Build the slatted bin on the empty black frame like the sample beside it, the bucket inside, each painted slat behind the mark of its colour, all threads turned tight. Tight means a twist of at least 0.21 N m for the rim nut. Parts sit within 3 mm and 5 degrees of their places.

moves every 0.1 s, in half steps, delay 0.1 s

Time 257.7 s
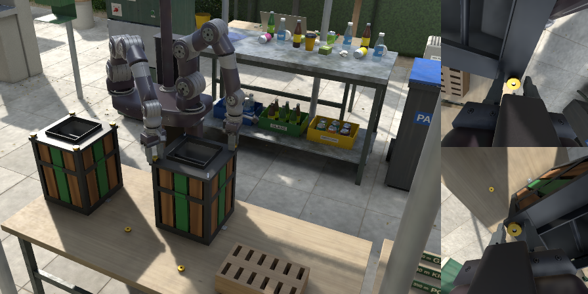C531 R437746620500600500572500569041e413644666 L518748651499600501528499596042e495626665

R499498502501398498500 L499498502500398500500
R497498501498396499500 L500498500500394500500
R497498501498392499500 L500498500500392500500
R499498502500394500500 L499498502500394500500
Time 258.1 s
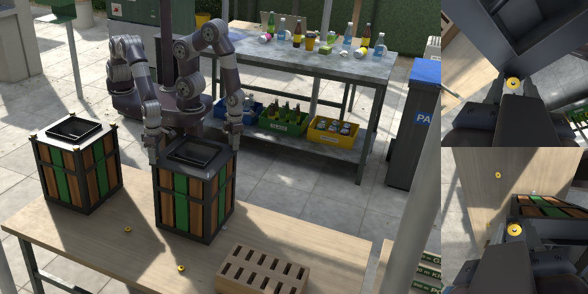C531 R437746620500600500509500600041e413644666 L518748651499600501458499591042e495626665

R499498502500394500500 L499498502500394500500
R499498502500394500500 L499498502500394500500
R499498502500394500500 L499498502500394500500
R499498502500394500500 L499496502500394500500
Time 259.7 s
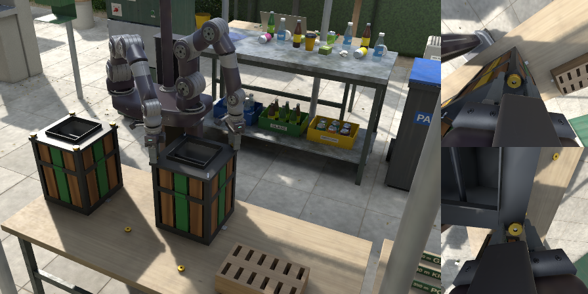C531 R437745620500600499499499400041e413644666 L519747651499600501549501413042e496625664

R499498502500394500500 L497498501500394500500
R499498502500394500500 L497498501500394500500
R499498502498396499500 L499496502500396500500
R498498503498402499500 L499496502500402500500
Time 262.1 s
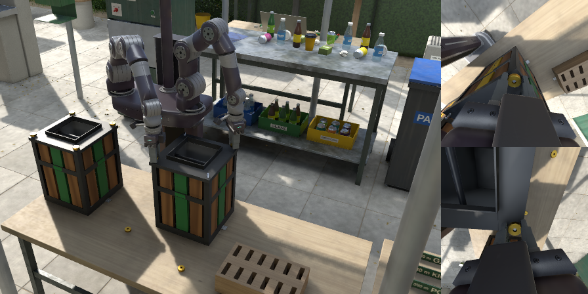C531 R437745620500600499474499403028e412644667 L519747651499600501526501403029e495625665

R497498505500608500500 L500500500498608499500
R498498506503606499500 L502500501498608499500
R498498506503606499500 L502500501498608499500
R498498506503606499500 L502500501498608499500
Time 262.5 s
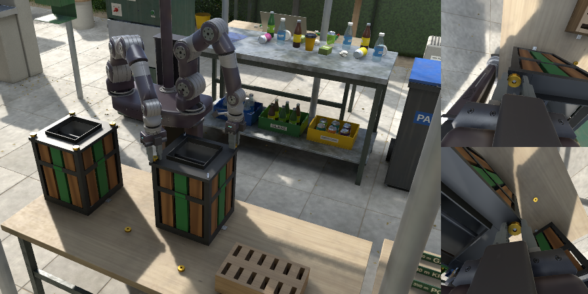C531 R437745619500600499412500452028e413644667 L519747650499600501448500415029e495625665

R500498507501606498500 L502500501500606500500
R500498507500608500500 L502500501500608500500
R500498507501606498500 L502500501498608499500
R500498507501606498500 L502500501498608499500
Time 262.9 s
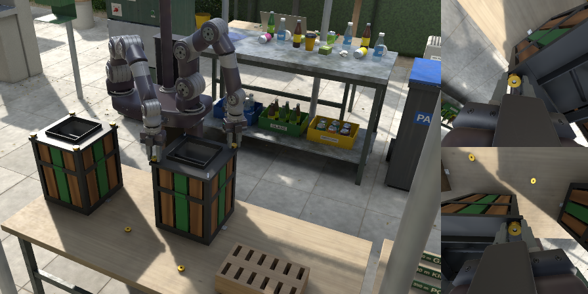C531 R437745619500600499405500531028e413644667 L519747650499600501402499478029e495625664

R501498506503606499500 L502500501498606499500
R501498506501606498500 L502500501498608499500
R503498507501606498500 L502500501500608500500
R502498504501606498500 L502500501500608500500
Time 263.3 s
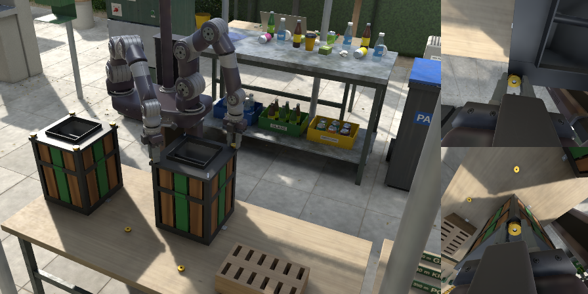C531 R437745620500600499456500590028e412644666 L518747650499600501417499555029e495625665

R502498504500606500500 L502500501498608499500
R502498504500606500500 L502500501498606499500
R502498504501608498500 L502500501498608499500
R502498504501600498500 L502500501498600499500
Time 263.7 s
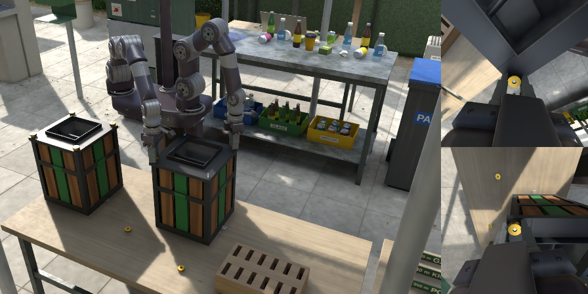C531 R437745620500600500534501594028e413644667 L518747651499600501482499598029e496625664

R503498502500562500500 L502498501498564499500
hold
hold
hold
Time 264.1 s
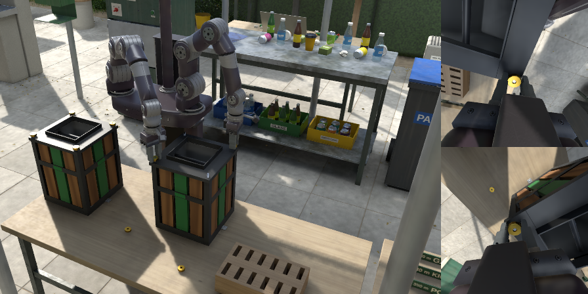C531 R437746620499600500573501568028e413644666 L518747651499600501530499596029e496625664

R502498501499500497513 L502498501498500499513
hold
hold
hold
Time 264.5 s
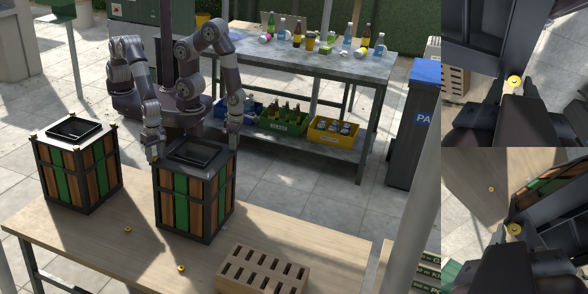C531 R437745620500600500574500568041e412644666 L519747650499600501530500596042e496625664

R498500503500476500500 L497498501500476500500
R498500503500432500500 L497498501500434500500
R499498502500404500500 L499500502500406500500
R500498500500396500500 L499500502500396500500
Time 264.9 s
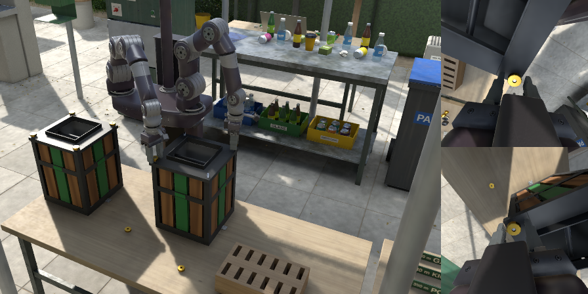C531 R437746620500600500555500583041e412644667 L519747650499600501507499600042e496625664

R499498502500394500500 L499498502500394500500
R497498501498394499500 L499498502500394500500
R497498501498394499500 L499498502500394500500
R499500502500394500500 L499498502500394500500
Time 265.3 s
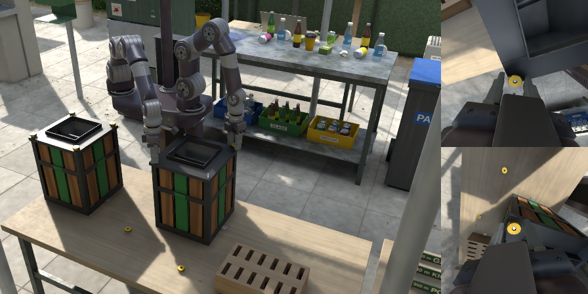C531 R437745620500600500479500598041e412644667 L519747650499600500433499574042e496625664

R499500502500396500500 L499498502500396500500
R499498502500394500500 L499498502500394500500
R499498502500394500500 L497498501500394500500
R499498502500394500500 L497498501500394500500
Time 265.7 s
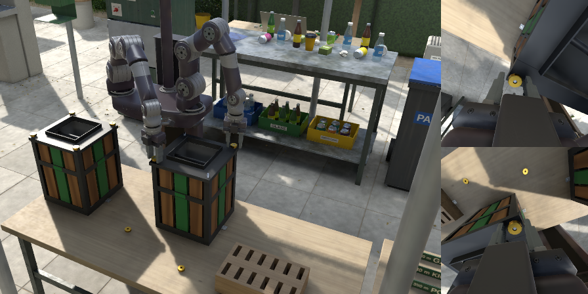C531 R437746620500600500415500553041e412644666 L519747650499600500400499504042e496625664

R499498502500392500500 L499498502500392500500
R499498502500392500500 L499498502500394500500
R499500502500394500500 L499500502500394500500
R497500501500394500500 L499500502500394500500
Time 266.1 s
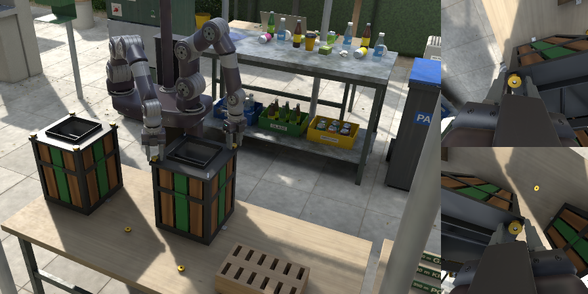C531 R437745620500600500403500475041e413644666 L519747650500600501428500430042e496625664

R497498501498394499500 L499498502500394500500
R499498502498396499500 L499498502500394500500
R498498503500396500500 L497498501498394499500
R499498502499394502500 L497498501498396499500e496502502
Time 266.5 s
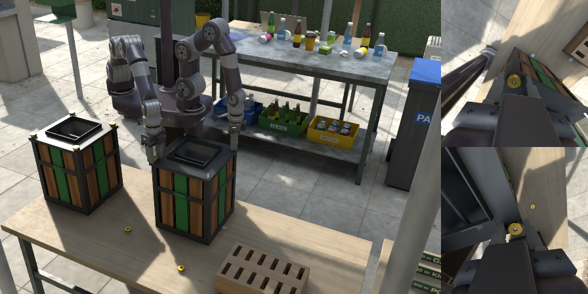C531 R437746620500600500451500413041e412644667 L519747650499600501501501400042e496625664

R499498502500394500500 L499498502500394500500
R499500502500394500500 L499498502500394500500
R497500501500394500500 L499498502500394500500
R499498502500394500500 L499498502500394500500
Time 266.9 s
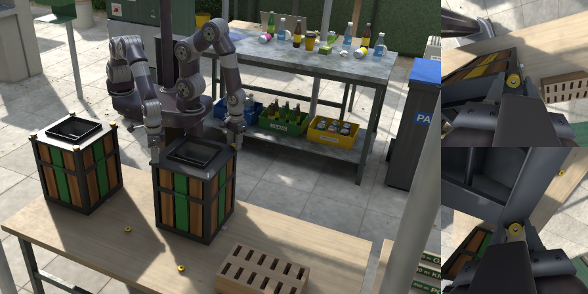C531 R437746620500600500529500404041e412644667 L519747650500600501573501431042e496625664

R499498502498394499500 L499498502500394500500
R499498502498394499500 L496498502500394500500
R499498502500418500500 L496498502500418500500
R499498502500462500500 L499498502500462500500
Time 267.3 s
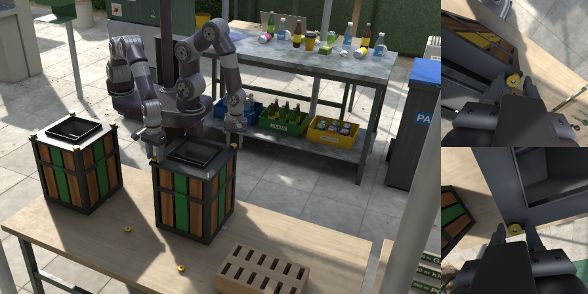C531 R437746620500600500589500455041e412644667 L519747650499600501600501505042e496625664

hold
hold
R497500501500500500460 L499500502498500499460
L499500502498500499460
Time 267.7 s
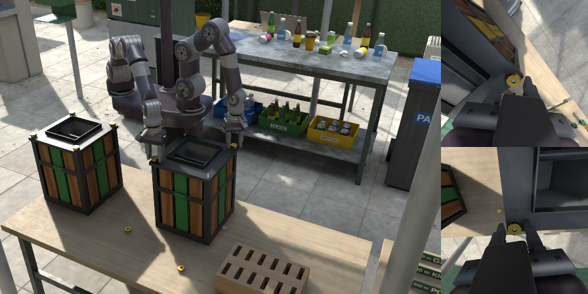C531 R437745620500600500595500470041e413644667 L519747650499600501598501522042e496625664

R499498502 L497498501500500500462
hold
R499498502500524500500 L502498501501524498500
R499498502500568500500 L502498501498568499500
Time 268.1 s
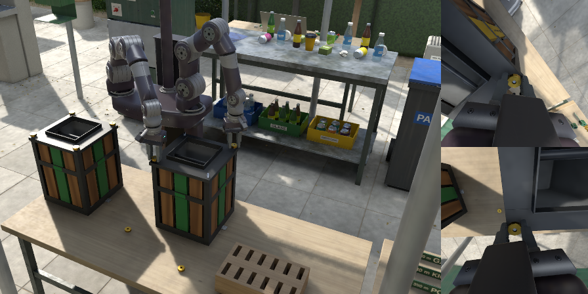C531 R437746620500600500596500471028e413644667 L518747651499600501598501522029e496625664

R499498502500596500500 L502498501498598499500
R499498502500604500500 L500498500498606499500
R499498502500606500500 L500498500500608500500
R498498503500608500500 L500498500498608499500
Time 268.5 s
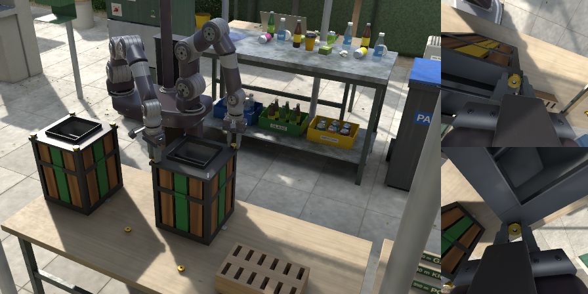C531 R437746620500600500560500420028e412644667 L519747651499600501592501461029e496625664

R498498503500608500500 L500498500498608499500
R498498503500606500500 L500498500498606499500
R498498503500606500500 L500498500498606499500
R498498503500606500500 L500498500498608499500
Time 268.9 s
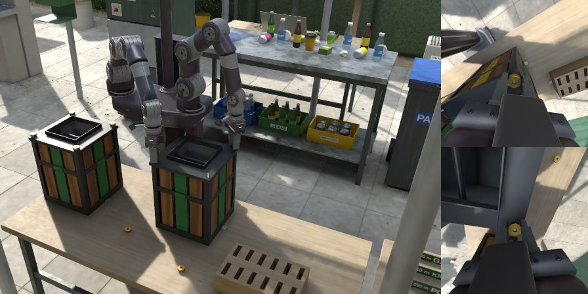C531 R437746620500600500484500401028e413644667 L519747651499600501536501407029e496625664

R498498506500606500500 L500498500498608499500
R498498506500606500500 L500498500498608499500
R498498506501606498500 L500498500500608500500
R498498506503606499500 L502498501500606500500
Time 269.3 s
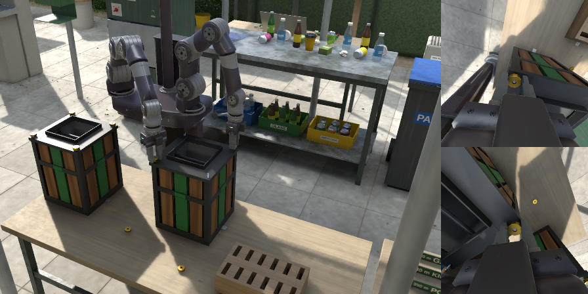C531 R437746620500600499417499444028e413644667 L519747650499600501456500410029e496625664

R498498506503606499500 L502498501498606499500
R500498507501604498500 L502498501498606499500
R500498507500606500500 L502498501498608499500
R501498506501606498500 L502498501500608500500
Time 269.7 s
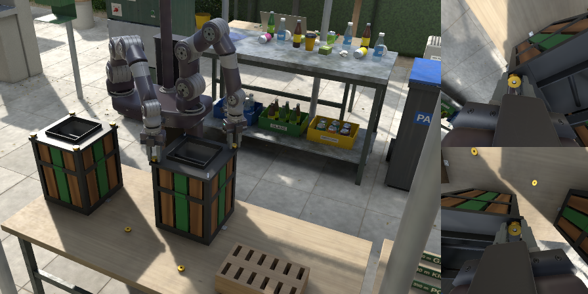C531 R437746620500600499402500521028e412644667 L519747650499600501405500469029e496625664

R501498506501606498500 L502498501500608500500
R501498506501606498500 L502498501497606501500
R501498506501608498500 L502498501497608501500
R501498506501606498500 L502498501500608500500
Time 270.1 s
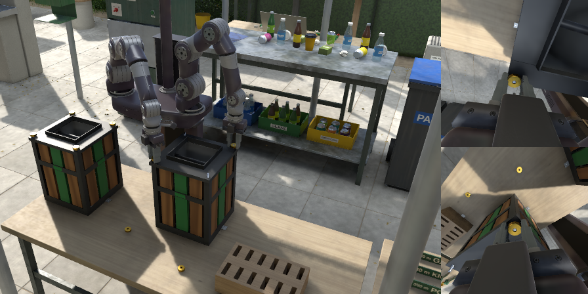C531 R437746620500600499447500585028e412644666 L518747650499600500412499547029e497625664

R502498504500606500500 L502498501499608497500
R502498504500606500500 L502498501498606499500
R502498504501606498500 L502498501498606499500
R502498504501606498500 L502498501498608499500
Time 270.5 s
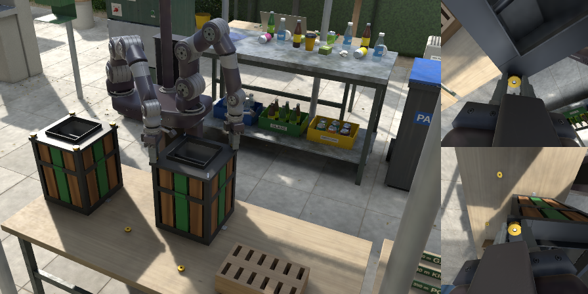C531 R437746620500600500524501597028e413644666 L518747650499600501473499596029e497625664

R502498504500582500500 L502498501498582499500
R501498503500540500500 L502498501498540499500
hold
hold
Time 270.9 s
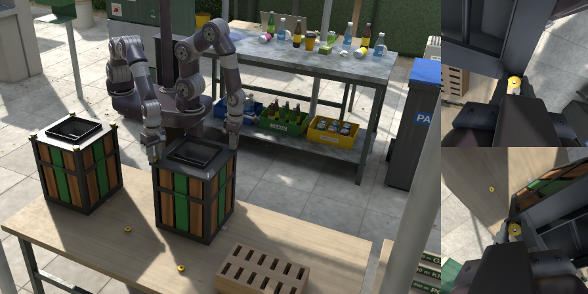C531 R437746620500600500573500568028e413644666 L518747651499600501529499596029e496625664

R501498503500500500513 L502498501498500499513
hold
hold
hold
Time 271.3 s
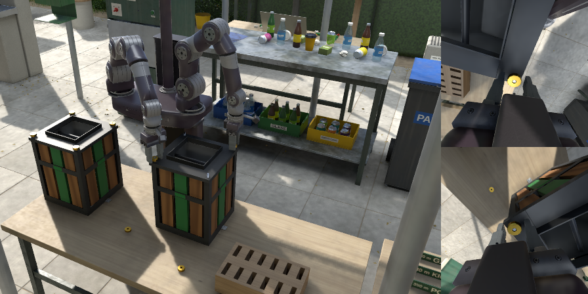C531 R437746620500600500574501568041e413644666 L519747650499600501530499595042e496625664

R499500502501492498500 L497498501500492500500
R499500502501454498500 L497498501500454500500
R497498501498414499500 L499498502500416500500
R499498502498398499500 L499498502500398500500
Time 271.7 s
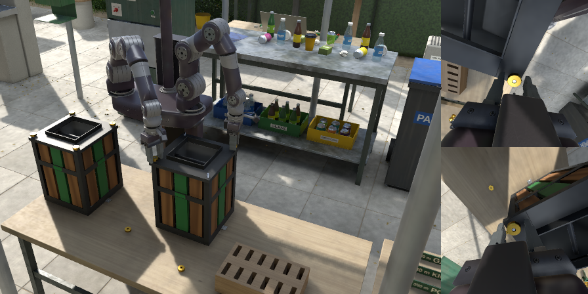C531 R437746620500600500563500578041e413644666 L519747650499600501516499599042e496625664

R499498502500396500500 L499498502500394500500
R499498502500394500500 L499498502500394500500
R499498502500394500500 L499498502500394500500
R499500502500392500500e501498498 L499498502500394500500e496504502
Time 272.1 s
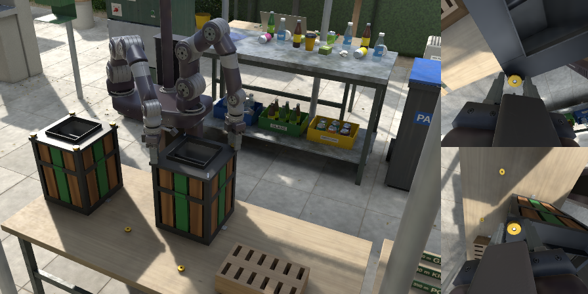C531 R437746620500600500489500599041e413644666 L519747650499600500441499581042e496625664

R497500501500394500500 L499498502500394500500
R496500502500394500500 L499498502500394500500
R499498502500394500500 L499498502500394500500
R499498502500394500500 L499500502500394500500
